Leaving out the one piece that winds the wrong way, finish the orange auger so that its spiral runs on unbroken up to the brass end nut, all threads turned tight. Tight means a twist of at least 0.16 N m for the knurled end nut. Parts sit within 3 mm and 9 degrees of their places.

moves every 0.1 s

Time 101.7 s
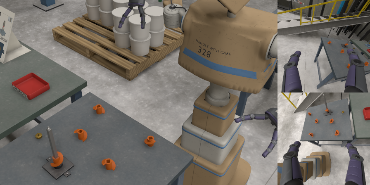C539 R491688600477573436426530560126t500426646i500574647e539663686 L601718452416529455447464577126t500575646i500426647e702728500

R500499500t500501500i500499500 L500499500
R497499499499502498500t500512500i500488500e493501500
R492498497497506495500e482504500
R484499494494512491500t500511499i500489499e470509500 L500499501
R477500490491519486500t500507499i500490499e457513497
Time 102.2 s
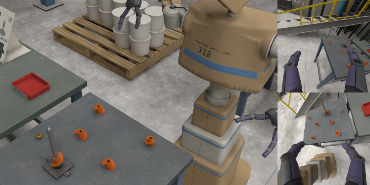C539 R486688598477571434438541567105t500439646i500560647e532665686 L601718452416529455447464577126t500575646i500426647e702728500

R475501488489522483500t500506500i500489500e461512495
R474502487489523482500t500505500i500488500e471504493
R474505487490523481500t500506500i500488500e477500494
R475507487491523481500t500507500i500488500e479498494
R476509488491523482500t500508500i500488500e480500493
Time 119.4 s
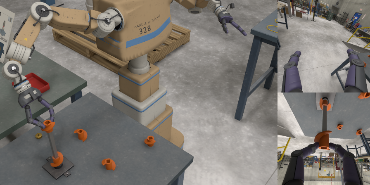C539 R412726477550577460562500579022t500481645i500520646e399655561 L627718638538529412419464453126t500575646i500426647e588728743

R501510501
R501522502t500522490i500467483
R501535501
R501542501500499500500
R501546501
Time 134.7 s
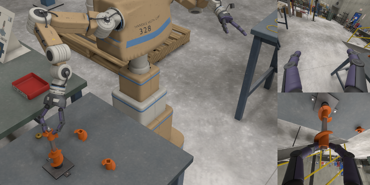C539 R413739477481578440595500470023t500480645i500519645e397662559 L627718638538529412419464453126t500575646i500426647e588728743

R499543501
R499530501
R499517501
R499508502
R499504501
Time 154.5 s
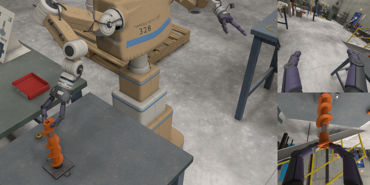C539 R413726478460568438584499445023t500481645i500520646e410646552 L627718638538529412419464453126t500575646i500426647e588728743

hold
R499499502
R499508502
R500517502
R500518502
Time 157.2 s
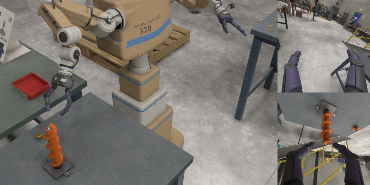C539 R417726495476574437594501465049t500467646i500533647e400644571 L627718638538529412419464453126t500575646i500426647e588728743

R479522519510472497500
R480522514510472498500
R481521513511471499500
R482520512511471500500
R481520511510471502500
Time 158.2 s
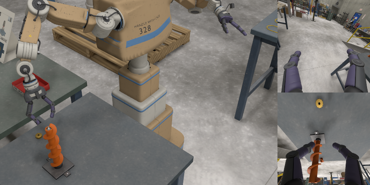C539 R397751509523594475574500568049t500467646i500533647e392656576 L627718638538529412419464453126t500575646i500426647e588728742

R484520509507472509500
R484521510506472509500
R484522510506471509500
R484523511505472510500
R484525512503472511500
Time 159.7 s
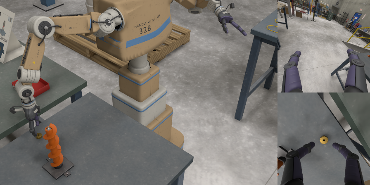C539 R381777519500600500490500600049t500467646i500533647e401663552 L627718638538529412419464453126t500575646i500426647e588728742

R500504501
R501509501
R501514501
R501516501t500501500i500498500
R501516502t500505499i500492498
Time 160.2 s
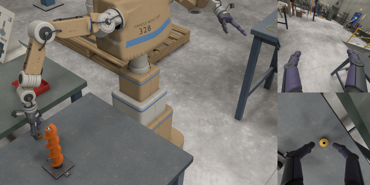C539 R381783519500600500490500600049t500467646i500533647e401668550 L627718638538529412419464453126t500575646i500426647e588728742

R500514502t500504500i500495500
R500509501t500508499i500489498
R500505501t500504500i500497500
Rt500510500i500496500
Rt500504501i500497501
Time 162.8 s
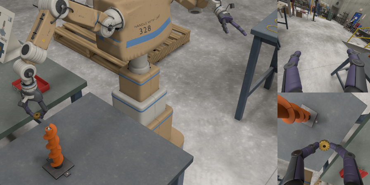C539 R394739502500600500402500522024t500481645i500522646e418640550 L627718638538529412419464453126t500575646i500426647e588728742

R514471482500470500500
R515471480500470499500
R518473477500470499500
R520476474499471499500
R523482470499472500500
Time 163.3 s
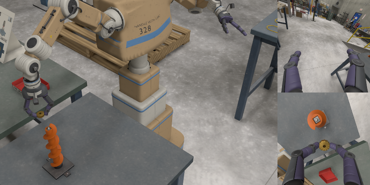C539 R404725489500600500406500467024t500481645i500522646e429636545 L627718638538529412419464453126t500575646i500426647e588728743

R524487467500473500500
R522494471500478499500
R517499478499485499500
R509499489499493500500
hold
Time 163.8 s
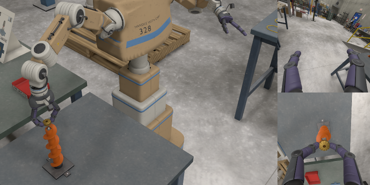C539 R413724477499600501419500441024t500481645i500522646e436642537 L627718638538529412419464453126t500575646i500426647e588728743

R500498501
hold
hold
hold
R500500502
R501501501
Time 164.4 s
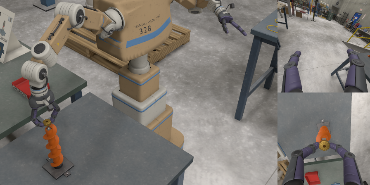C539 R413724477500600500419500441024t500481645i500522646e436642537 L627718638538529412419464453126t500575646i500426647e588728743

R501502501500499499500
R500503501
R500504502
R500504502
R500503502
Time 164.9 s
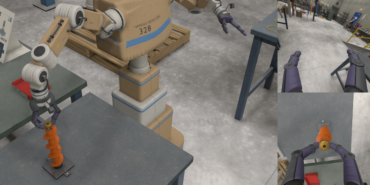C539 R413727477501600500420501440024t500481645i500522646e435643536 L627718638538529412419464453126t500575646i500426647e588728743

R500503502
R500502502
hold
hold
R500499502500512500500
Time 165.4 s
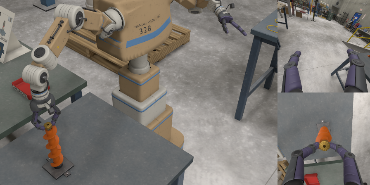C539 R413728476500600500418500442024t500481645i500522646e435644536 L627718638538529412419464453126t500575646i500426647e588728743

R500499501500525500500
R500500501500538500500
R500500501500550500500
R500499501500557499500
R500499501500557499500
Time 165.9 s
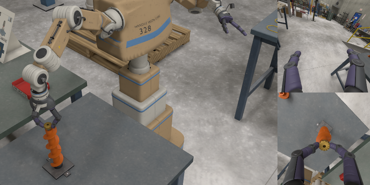C539 R413728476501600500402501521024t500481645i500522646e433645536 L627718638538529412419464453126t500575646i500426647e588728743

R500500501500557500500
R500500501501556500500
R500499501501557500500
R500500501500557500500e497512494
R500500501500557500500t500523490i500464482
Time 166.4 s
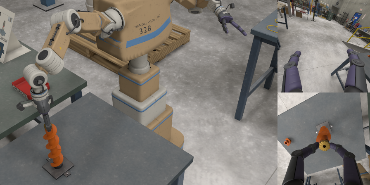C539 R413728476500600500470501595024t500481645i500522646e431649534 L627718638538529412419464453126t500575646i500426647e588728743

R499499501500557500500
R499499501500557500500
R499499502500557500500
R499500502500557499500
R500500502500557499500
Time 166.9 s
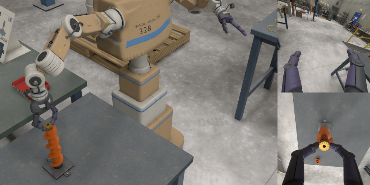C539 R412728476501600499568500574024t500481645i500522646e431654531 L627718638538529412419464453126t500575646i500426647e588728743

R500499502501556500500
R500499502501557500500e503505497
R500500502500557500500e500500500
R500499502500556500500e498498502
R500499502500557500500e499498501
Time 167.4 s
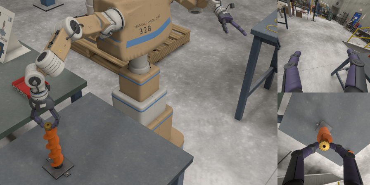C539 R412728476500600500598500478024t500481646i500521646e432656530 L627718638538529412419464453126t500575646i500426647e588728743

R500500502500558500500e500499500
R500500502500556499500e499500500
R500499502500557499500e499499501
R500499502500557500500e499499501
R501499502500558500500e500500500
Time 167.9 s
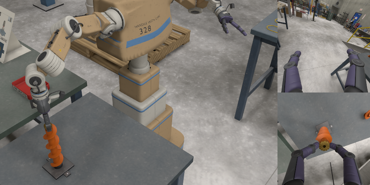C539 R413728477500600500530500404024t500481645i500522646e431656531 L627718638538529412419464453126t500575646i500426647e588728743

R501499502500556499500e500500500
R501500502500553499500t500518493i500472488e500500500
R501500502500533500500t500506498i500490497
R500499502500509500500t500499500i500501500
R500499502500490500500t500497500i500502500
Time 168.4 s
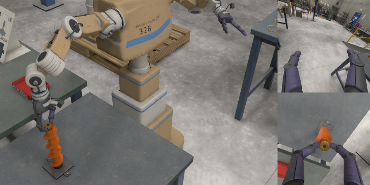C539 R413728477500600500472500404028t500480646i500524646e431656531 L627718638538529412419464453126t500575646i500426647e588728743

R500499501500478500500t500496500i500503500
R500498500500461500500
R499497500499447500500t500498500
R499497501499441500500i500499500
R500497501499441500500t500498500
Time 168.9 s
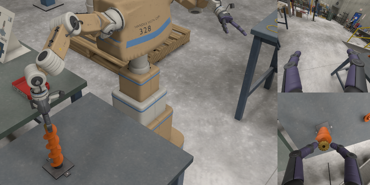C539 R413728476501600500553500415033t500476646i500526646e431652533 L627718638538529412419464453126t500575646i500426647e588728743

R500497501500441500500i500499500
R500498501500441500500
R499498502499441500500t500499500i500501500
R500498502499440500500
R500498502499440500500
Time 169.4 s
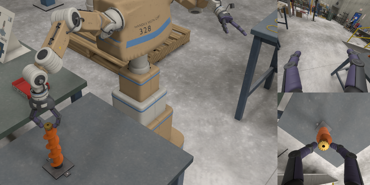C539 R413728476500600500600499509035t500474646i500526646e432647535 L627718638538529412419464453126t500575646i500426647e588728743

R500498501499442500500
R500498501499442500500
R500498501499441500500
R500498502499441500500t500499500
R499498502499441500500
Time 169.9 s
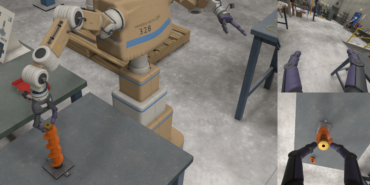C539 R413728476500600500537500593036t500473646i500526646e434645536 L627718638538529412419464453126t500575646i500426647e588728743

R499498502499441500500
R500499502500441500500
R500499501500442500500
R500498501499441500500
R499498501499441500500
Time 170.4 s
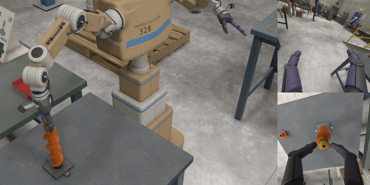C539 R413728476500600500443500582036t500473646i500526646e437645535 L627718638538529412419464453126t500575646i500426647e588728743

R500498502499442500500
R500498502500441500500
R500498501500440500500
R499498501500441499500e497513493
R499499502500442499500
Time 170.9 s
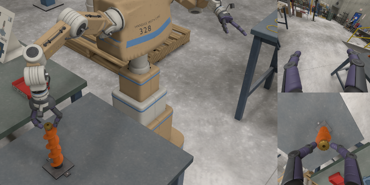C539 R413728476500600500403500476036t500473646i500526646e438648532 L627718638538529412419464453126t500575646i500426647e588728743

R499499502500441499500
R500499502500446500500
R501498502500464500500
R501498502500487499500
hold
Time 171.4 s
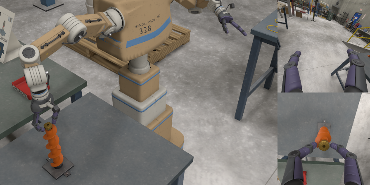C539 R413728476500600500437500423036t500473646i500526646e436653530 L627718638538529412419464453126t500575646i500426647e588728743

hold
R499498501500502500500t500504500i500496500
R499497501500504500500
R500497501500512500500t500504500
R500498502500522500500t500504500i500496500
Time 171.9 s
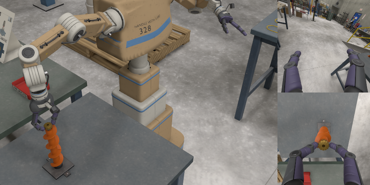C539 R412728476501600500430501428030t500476646i500523646e435653530 L627718638538529412419464453126t500575646i500426647e588728743

R500498502500538500500t500499500
R500498501500551500500t500508498i500489497
R500498501500558500500t500517493i500476490
R500498502500559501500t500525489i500466483
R500498502500560501500
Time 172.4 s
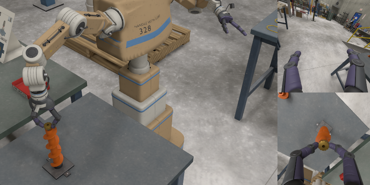C539 R413728476501600500402501521025t500479645i500520646e437648532 L627718638538529412419464453126t500575646i500426647e588728743

R500498502500560501500t500524490i500466483
R500497502500561500500t500523490
R500497502499560500500
R500498502500559501500
R500497502500558501500
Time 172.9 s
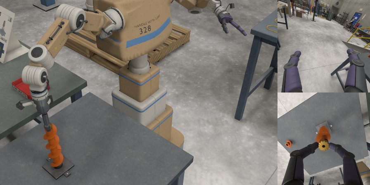C539 R412728476500600500476500597024t500479645i500520646e436644535 L627718638538529412419464453126t500575646i500426647e588728743

R500498501500559500500
R500498501500560500500
R500497501500560500500
R500498501500559500500
R500498501500559500500
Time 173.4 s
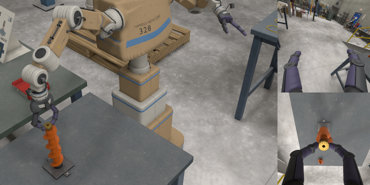C539 R413728476500600500575500566024t500479645i500520646e434644536 L627718638538529412419464453126t500575646i500426647e588728743

R500497501500560500500
R500497501500560500500
R500498501500559500500
R500498501500559500500
R499497501500559500500
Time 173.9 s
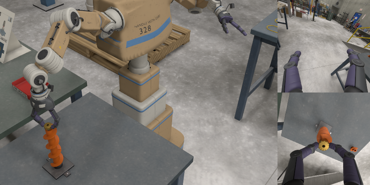C539 R413728476500600500593500463024t500479645i500520646e431648535 L627718638538529412419464453126t500575646i500426647e588728743

R499498501501561500500
R499498501500557500500t500518494i500474489
R499498501500534500500t500506498i500490497
R499497501500509500500t500499500i500501500
R499498501500491500500t500497500i500503500
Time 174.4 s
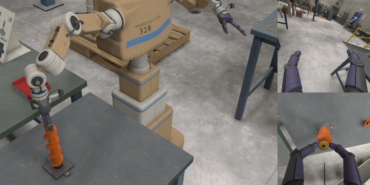C539 R413728476500600500555500416028t500477645i500522646e431652532 L627718638538529412419464453126t500575646i500426647e588728743

R499498501500478500500
R500498502500462500500
R500498502499448500500
R500498502499441500500
R500498502500440500500t500499500i500502500
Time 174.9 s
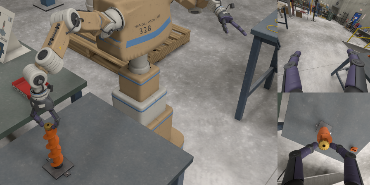C539 R412728476500600500599500485032t500476645i500524646e431648534 L627718638538529412419464453126t500575646i500426647e588728743

R500498501500441500500
R500499501499441500500
R500498502499440500500t500499500
R500498502499440500500
R500498502500442500500
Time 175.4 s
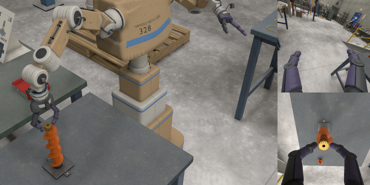C539 R413728476500600500566500575035t500474645i500525646e433645536 L627718638538529412419464453126t500575646i500426647e588728743

R500498501500442500500t500499501i500501501
R500498501499441500500
R500498502499442500500
R499498502499441500500
R499498501500441500500
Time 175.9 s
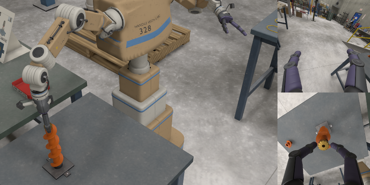C539 R413728476500600500465500594037t500473646i500527647e436644535 L627718638538529412419464453126t500575646i500426647e588728743

R500498501500440500500
R500499501500441499500e503509494
R500498501499442499500
R500499502500440500500
R500498502500440500500
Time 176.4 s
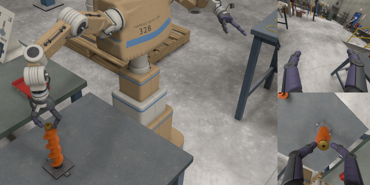C539 R413728476499600500400499499037t500473646i500527647e438647532 L627718638538529412419464453126t500575646i500426647e588728743

R500498502500442499500
R500498502500442499500
R499499502500440500500
R500499501500440500500
R500499502500441499500
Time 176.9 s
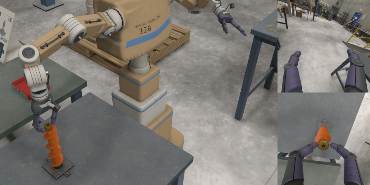C539 R413728476500600500454500411037t500473646i500527647e436654530 L627718638538529412419464453126t500575646i500426647e588728743

R500498502500441499500e490512499
R500498502500445500500
R500498502500466500500
R500499502500487500500
hold
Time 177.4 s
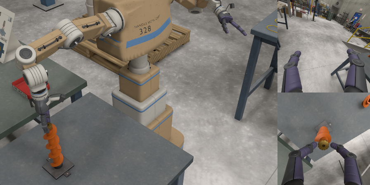C539 R412728476500600500516500401037t500473646i500527647e432658529 L627718638538529412419464453126t500575646i500426647e588728743

hold
R500498502
hold
hold
R500498502
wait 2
R500498502500501500500t500506500i500494500
R500498502500504500500e504495500
R501498502500511500500t500506500i500494500e507492500
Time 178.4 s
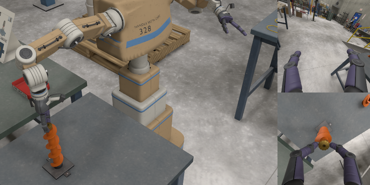C539 R412728476500600500513500401030t500477647i500523647e433658529 L627718638538529412419464453126t500575646i500426647e588728743

R501498502500522500500t500505498i500493497
R500498501500537500500t500513495i500480492
R499498501500549500500t500520491i500470486
R499498502500556500500
R500497502500558501500t500520491i500470486
